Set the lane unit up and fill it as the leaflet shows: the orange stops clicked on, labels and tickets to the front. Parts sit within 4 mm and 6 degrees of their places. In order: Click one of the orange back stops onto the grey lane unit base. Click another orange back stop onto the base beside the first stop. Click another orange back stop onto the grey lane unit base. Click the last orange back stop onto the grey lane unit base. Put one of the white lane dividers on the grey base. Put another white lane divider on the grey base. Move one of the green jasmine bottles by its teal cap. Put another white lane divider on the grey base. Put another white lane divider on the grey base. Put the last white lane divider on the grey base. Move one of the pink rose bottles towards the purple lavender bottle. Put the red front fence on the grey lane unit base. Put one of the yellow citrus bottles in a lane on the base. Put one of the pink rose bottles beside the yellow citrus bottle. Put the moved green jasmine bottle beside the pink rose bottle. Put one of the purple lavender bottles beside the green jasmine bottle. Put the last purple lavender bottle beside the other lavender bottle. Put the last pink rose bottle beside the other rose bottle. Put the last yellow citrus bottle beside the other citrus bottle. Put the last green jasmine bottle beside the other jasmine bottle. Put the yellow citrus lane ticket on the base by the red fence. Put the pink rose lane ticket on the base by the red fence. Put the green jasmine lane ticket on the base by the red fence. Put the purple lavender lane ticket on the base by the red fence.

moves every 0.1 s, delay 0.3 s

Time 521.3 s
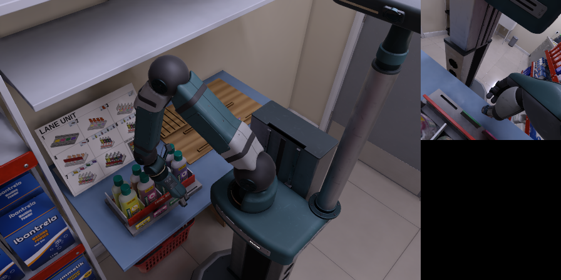C547 R468766430500596527572519433019t515538624i521571625m504571625e472627422

B465500500
B458500500
B451500500
B445500500
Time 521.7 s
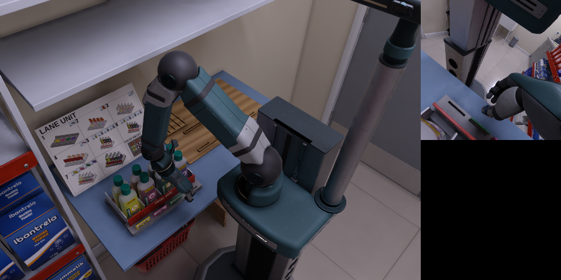C547 R475766437500596527572519433019t515538624i521571625m504571625e477627427

B440500500
B435500500
B431500500
B428500500
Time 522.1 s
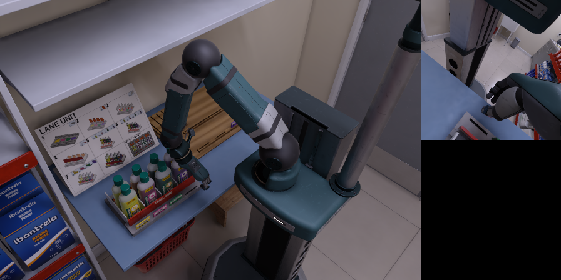C547 R490766451500596527572519433019t515538624i521571625m504571625e491627440

B426500500
B425500500
B425500500
B425500500
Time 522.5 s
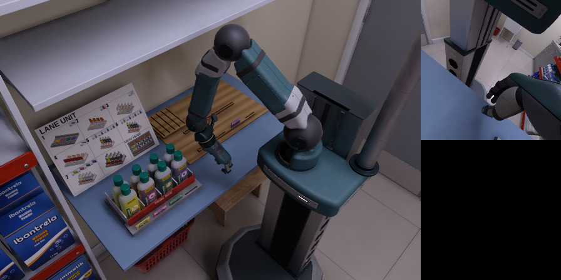C547 R511766471500596526572519433019t515538624i521571625m504571625e511627459

B426500500
B429500500
B433500500
B437500500
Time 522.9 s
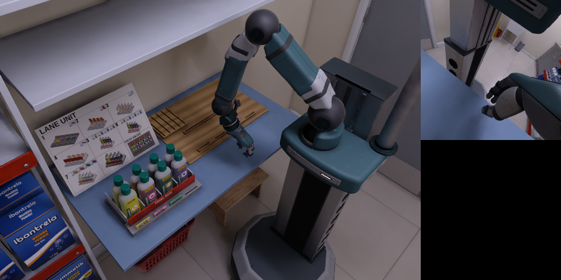C547 R534766492500596526572519433019t515538624i521571625m504571625e534627481

B442500500
B447500500
B453500500
B460500500
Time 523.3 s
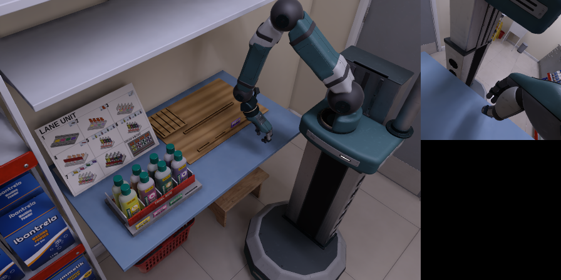C547 R554766511500596526572519433019t515538624i521571625m504571625e555627500

B468500500
B476500500
B484500500
B492500500
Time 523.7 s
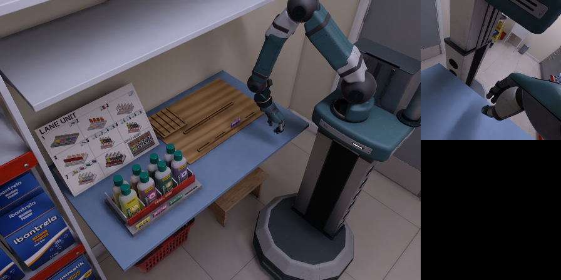C547 R567766524500596526572519433019t515538624i521571625m504571625e569627514

hold
hold
hold
hold
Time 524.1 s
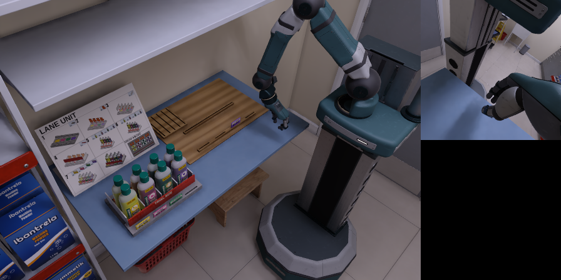C547 R571766528500596526572519433019t515538624i521571625m504571625e575627519

R489494502499500497500t500495500i500499500m500498500
R476489505499499495500t500493500i500496500m500495500
R459492511498498495500
R448500517498498497500i500496500m500495500
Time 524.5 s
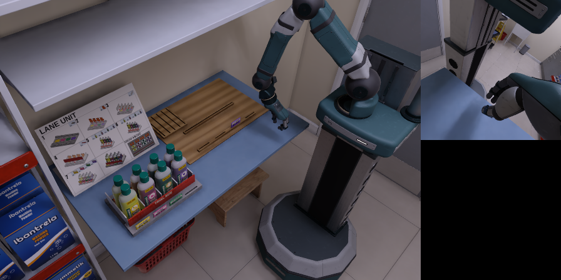C547 R571765528500596526572518433019t515538624i521571625m504571625e574627519

R442508522i500496500m500496500
R441513523501501500500i500496500
R445517522502503499500t500502499i500499500m501500500
R450519521502504499500t500499500i500498500m500499500
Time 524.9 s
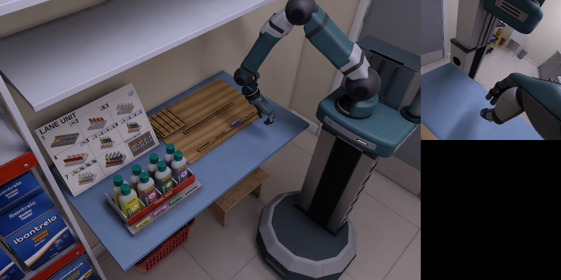C547 R554763533506597524574512434020t515531624i521567625m504565625e570632519

R463518516502504499500t500499500
R477515511m500499500
R490509505501501500500
hold
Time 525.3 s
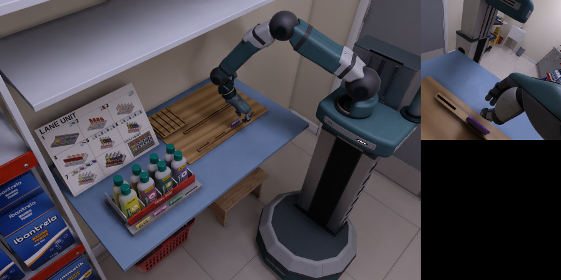C547 R532770542509596526572512431018t515531624i521564625m504563625e559649523

hold
hold
hold
hold
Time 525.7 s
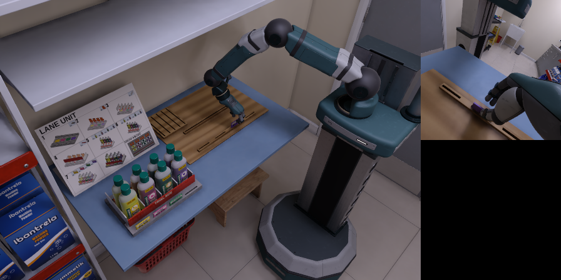C547 R528773544510596526571512430018t515530624i521563625m504563625e556656525

hold
R500508500501501500500t500505500i500496500m500495500
R500515501
R501518501i500496500m500495500
R501516502500501500500t500504500i500496500m500495500
R501510501t500504500i500496500m500495500
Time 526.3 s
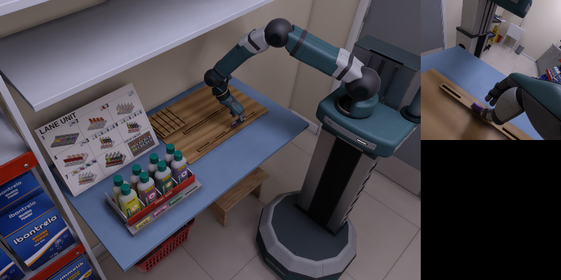C547 R528774544510596527570512430016t515531624i521563625m504562625e556657525

Rt500504500i500495500m500495500
Rt500504500i500495500m500495500
R500500500t500499500i500495500m500500499
Rt501508497i500496498m500497498
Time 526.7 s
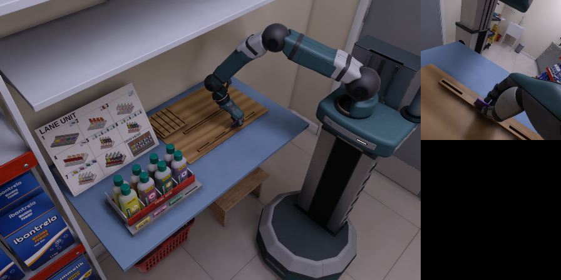C547 R528781545510596527570512429005t515537624i521557625m504555625e555662526

Rt503526489i499486493m500492495
Rt506540478i498478487m501487493
Rt506542475i497474485m501485492
hold
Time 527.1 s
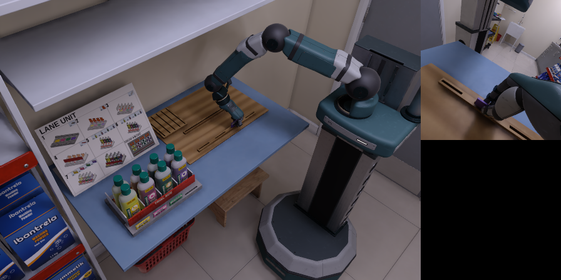C547 R528781545510596527570512429001t515537625i521553626m504554625e555662526

R500499500
R500496500t506540475
R499492500
R499489500
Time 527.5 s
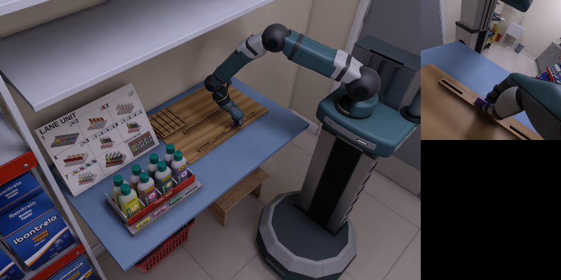C547 R528781545510596527570512429000t516540624i521553625m505553625e555662526

R500487499
R500480499
R503474498
R516473493500500501500
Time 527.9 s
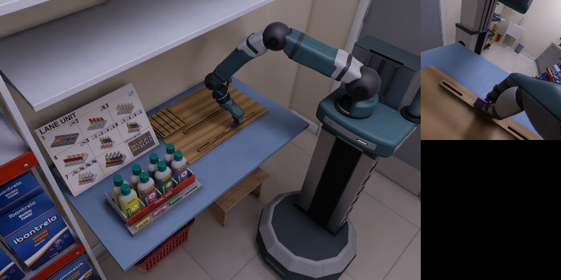C547 R528778545510596527570512429000t515541624i522553625m504553625e555660526

R533478487
R548488481501500502500
R557498477501501502500
R559502475501500502500
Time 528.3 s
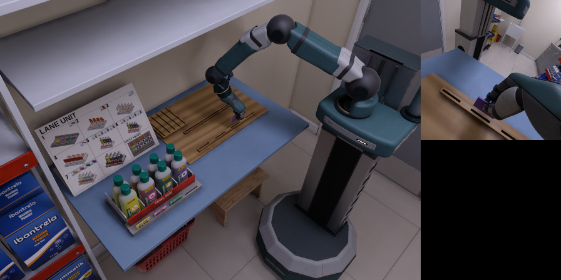C547 R531769544510596527570513429000t515541624i522553625m504553625e559650524

R558502475500499501500
R553501477499498500500
R545500480498498499500
R526499489
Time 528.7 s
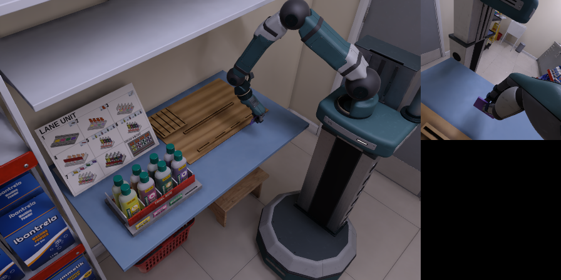C547 R552766535506596529569517429000t515541624i522553625m504553625e567636521

R510500496
R501500500500500500500
hold
hold
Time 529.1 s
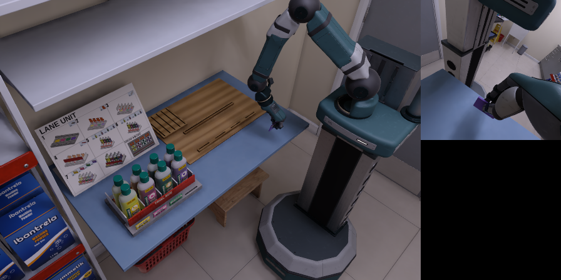C547 R570766527505596528571516431000t515541624i522553625m504553625e572629518

hold
hold
Rt506539476i497474484m501484491
B505500500
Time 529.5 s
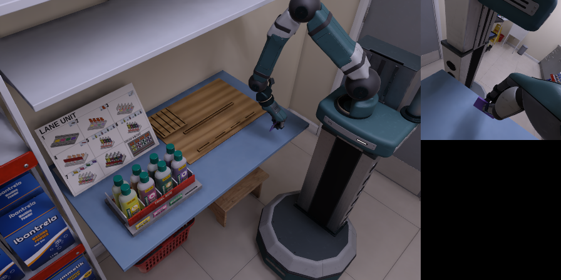C547 R570766527505596528571516431000t515541624i522553625m504553625e572629518

B514500500
B525500500
B535500500
B544500500
B552500500
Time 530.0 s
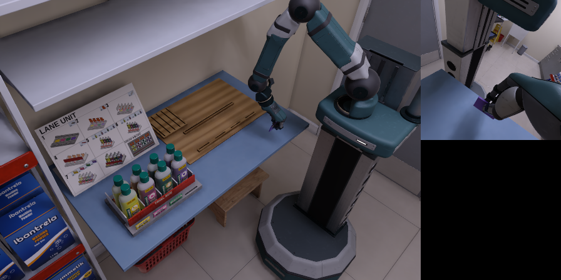C547 R569766526505596527571516431000t515541624i521553625m503553625e570629517

B559500500
B564500500
B568500500
B571500500
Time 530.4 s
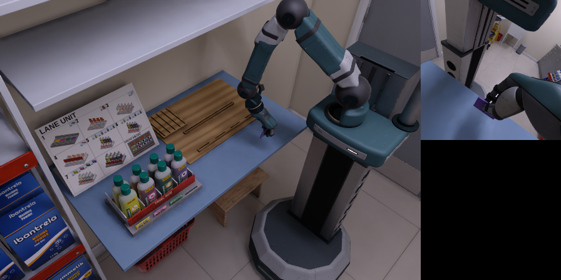C547 R556766514505596527571516431000t515541624i521553625m503553625e558629505

B572500500
B571500500
B569500500
B565500500
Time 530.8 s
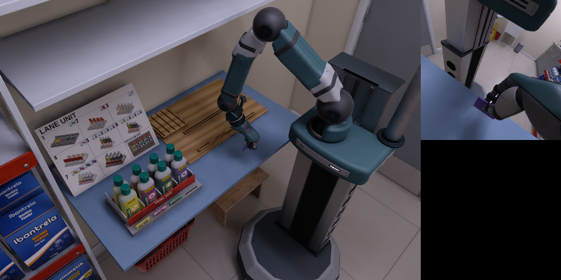C547 R536766494505596527571516431000t515541624i521553625m503553625e538629486

B560500500
B553500500
B546500500
B537500500
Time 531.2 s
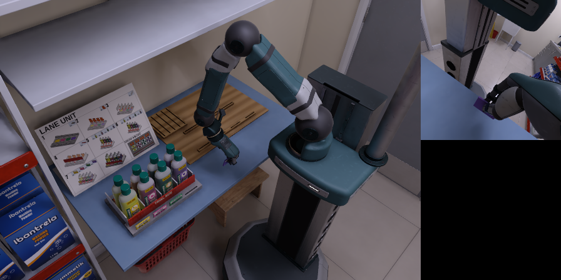C547 R515766475505596528571516431000t515541624i521553625m503553625e517629466

B527500500
B517500500
hold
hold
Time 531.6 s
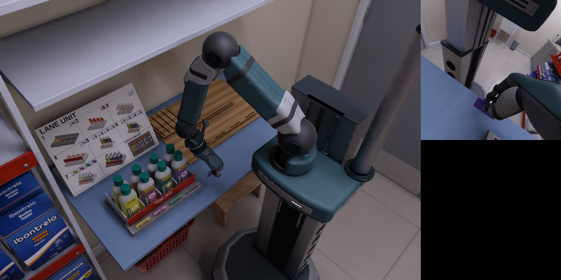C547 R501766461505596528571516431000t515541624i521553625m503553625e503629453

hold
R500500501t505539476
hold
hold
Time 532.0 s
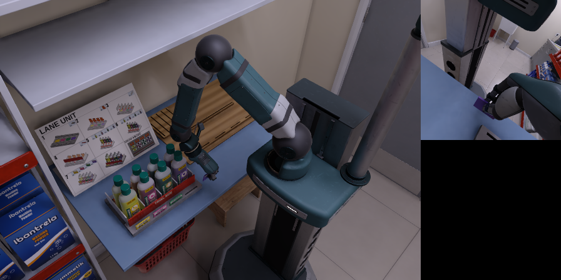C547 R498766458505596528571516431000t515541624i521553625m503553625e499629450

hold
R495494496502501500500
R488490490505502500500
R477497483508503500500
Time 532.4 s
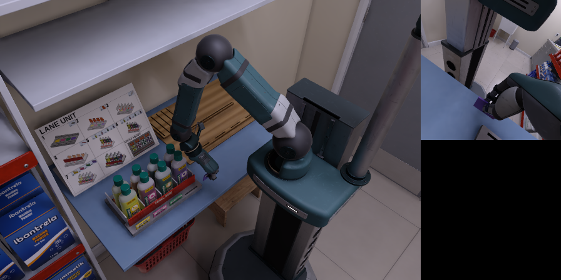C547 R498766458505596527571516431000t515541624i521553625m503553625e500629450

R469509478509504500500
R470520478508503501500
R476526482507502502500
R487523489504501503500
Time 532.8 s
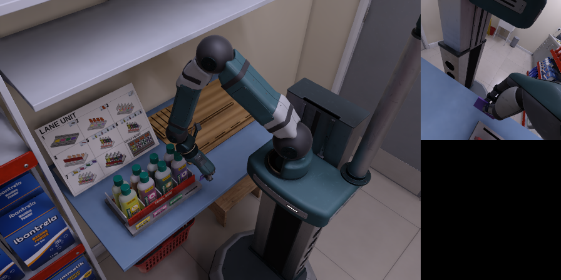C547 R493764455506594534569520431000t515541624i521553625m503553625e499628445

R494517495
R498509500
R500503501500500501500t505539476i498473484m502484490
R500500501
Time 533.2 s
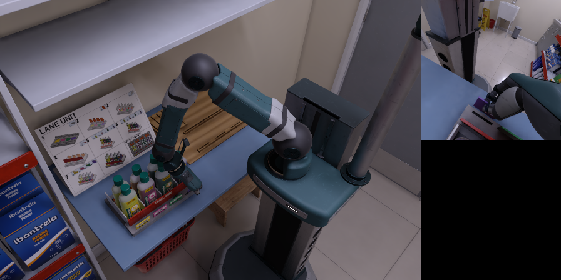C547 R483773447506590543566528431000t515541624i521553625m503553625e490636437

hold
hold
hold
hold
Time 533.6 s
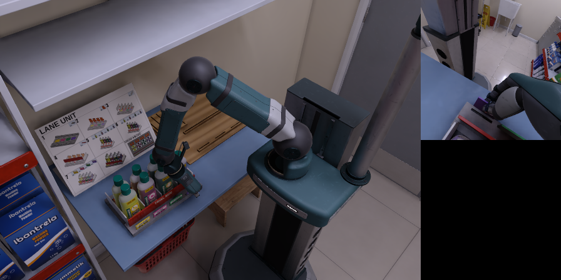C547 R482775447504590543566530431000t515541624i521553625m505553625e489638437

R498502503499499500500
R496504506498498500500
R496505505
R498504502
R500504499
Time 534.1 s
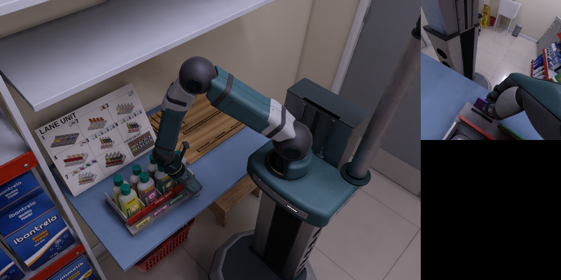C547 R482776447504590543566530431000t515541624i520553625m505553625e488638437

R500503499
R500502500
Rm500485491
hold
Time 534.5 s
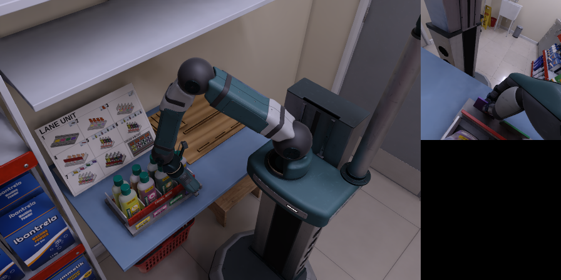C547 R481778449504591542567529431000t515541624i520553625m505553625e487640439

hold
hold
R500500499t503534481i499477488m500487493
Rt502527487i499482491m500489495
R499500500500499501500t501520491i499486494m501491496
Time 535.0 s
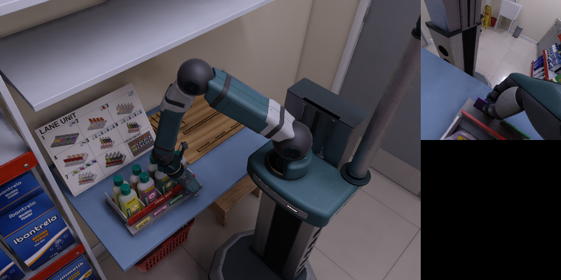C547 R481778449504591542567529431000t515541624i520553625m505553625e487640439

R498501502500500502500t501517494i499488495
R499502503500500503500t500514495i500490496m502493496
R499503503500500503500t500513495i501491496
R499504502500500503500t500513495i501492497m501494497
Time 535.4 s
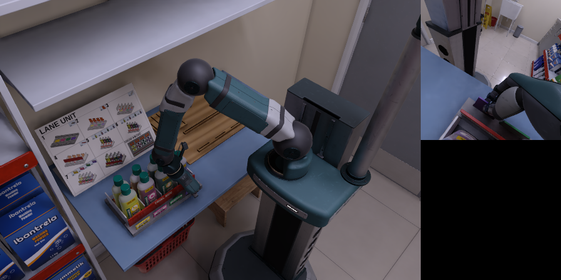C547 R481778448503591541567529432000t514540624i520553625m503553625e487640438

R499504502500500503500t500512495i499493497
R499504502t500511496i499494498m500495498
R499504501500500502500
Ri500495498
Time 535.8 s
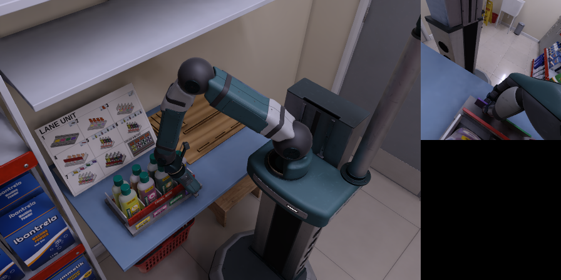C547 R480780449499591542566532432000t514539624i521553625m505553625e487640439

R499502500m500495498
Rt500511497i500496498
hold
hold
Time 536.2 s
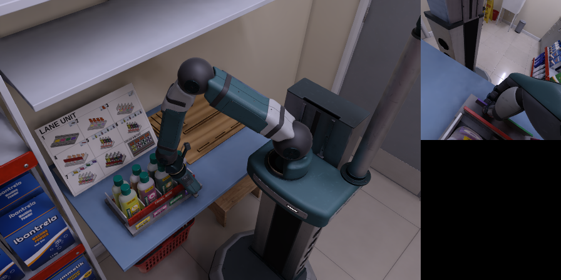C547 R480781450497591542565533432000t514538624i521552625m504553625e487641440

R499494500t502522491i499489495m500492496
R499488500t504535482i499480490m501487493
R500484500t506542474i498475485m501483490
R500485500
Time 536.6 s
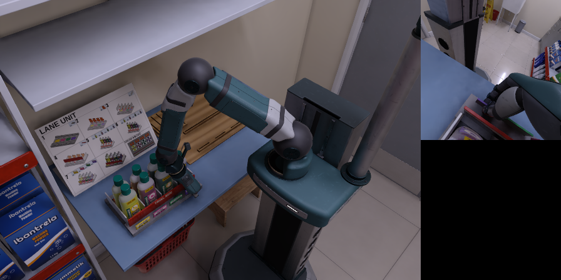C547 R480781450497591542565533432000t514538625i521553624m504554625e487641440

R499491499i499475486m498484491
R500497499t507539476m500483491
Rm500483490
hold
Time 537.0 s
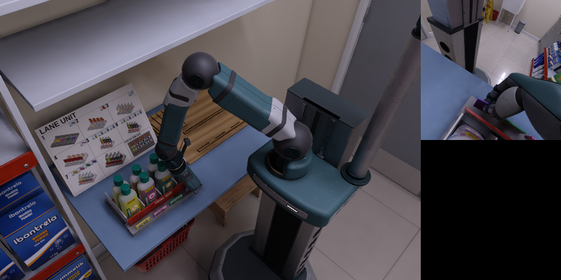C547 R480775450497591542565534432000t514541624i521552624m505554625e490636440

hold
hold
hold
R500500496502505495500
R500499494503509490500
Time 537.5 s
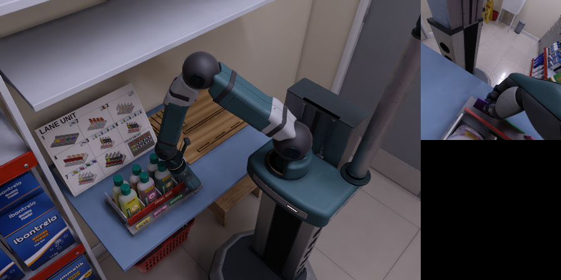C547 R480775450497591542565533432000t514541623i520553625m505554625e491636439

R499501495503507492500
R500503498
R501504500
R501504500
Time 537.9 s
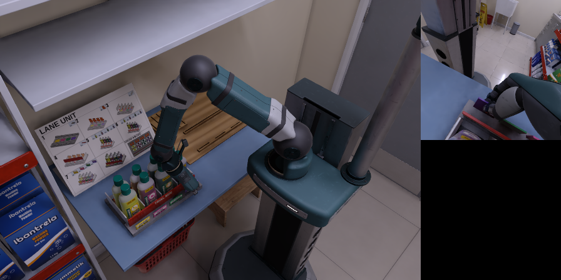C547 R480774449508589544563530428000t514541623i520553625m505554625e489638438

hold
hold
hold
hold
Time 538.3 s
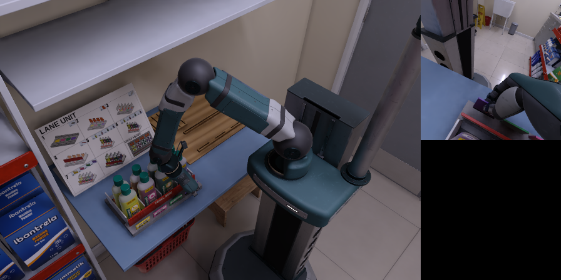C547 R481776448509589545562530428000t514541623i520553625m505554625e487640438

Rt508538477i498474485m500482489
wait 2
R499500499t506533482i498478488m500485492
Rt505527487i498482491m500487493
R497500501t504520492i499486494m500490495
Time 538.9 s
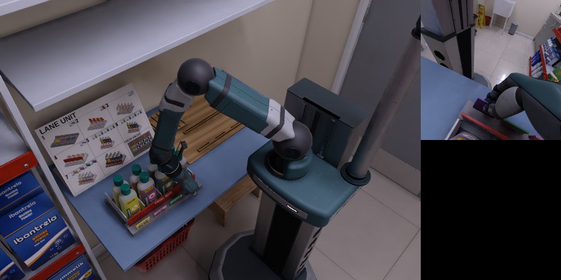C547 R480776448509589545562530428000t515541623i521553625m505554625e487640438

R497501504500502500500t504517493i499489495m501491495
R498503505501503500500t503515495i498490496m499492496
R499505505501504500500t502513495i497491496
R499505504501504500500t502512496i499492497
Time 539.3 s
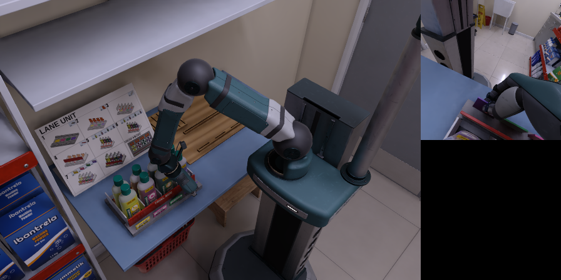C547 R479776448509589545562530428000t515540624i523553625m505554625e487640438

R500505503501503500500t502511496m501494497
R500505502501503500500i500493497
R499505502t501510496m501496498
hold
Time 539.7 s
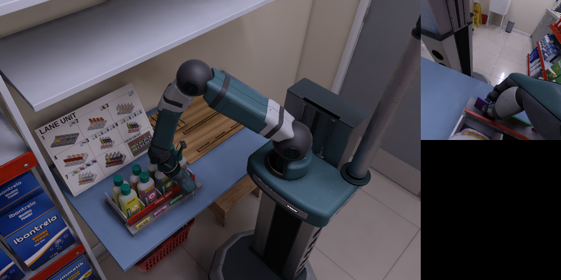C547 R479778450512588545558531425000t516539624i521554625m503552625e486642440

R499504501500501500500t500510497i500494498
hold
R500504501500500500500i499495498m500497499
Ri499495498
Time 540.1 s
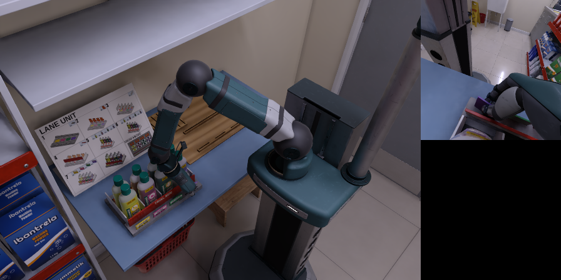C547 R479778451512588546556532424000t516538624i521553624m504552624e486643440

hold
hold
R499497501t501521492i499488495m500493497
R499491501t503534482i499479489m501489494
R500487501t505541475i498473485m501485491
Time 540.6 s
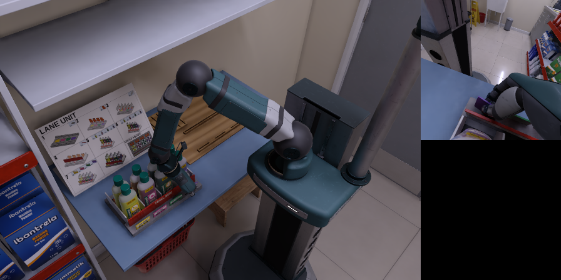C547 R479779451512588546556532424000t516539624i521553625m504552624e486643440

R501486500
R501490500
Ri498473484
hold
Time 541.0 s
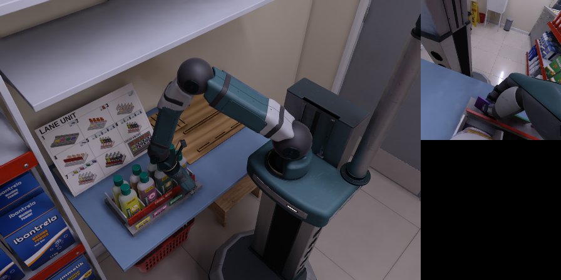C547 R479776451512588546556532424000t516540624i520553625m505552625e487640440

hold
hold
hold
hold
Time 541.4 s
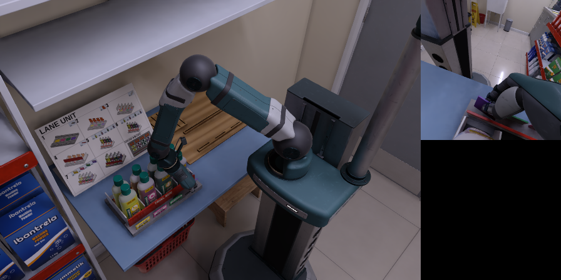C547 R479773451512588546556532424000t516541624i521553625m505552625e489638440

R501501498497495500500
R503502497495489499500
R504503496493487499500
R504503496494488499500
R503503497496492500500
R501503499
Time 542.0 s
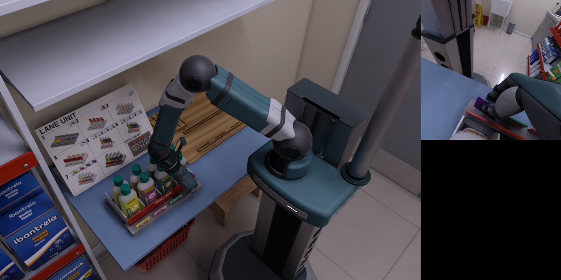C547 R479774450510589544562529427000t516541624i521553625m505552625e489639440

R500504500
R500504500
hold
hold
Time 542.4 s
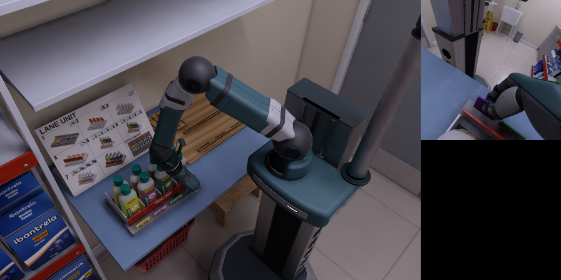C547 R481775449505592539570525433000t516541624i521553625m505552625e488639439

Rt503539476
hold
hold
R500500501t502534481i498477487m500487493
R500500502t500528487i499481491m500490495
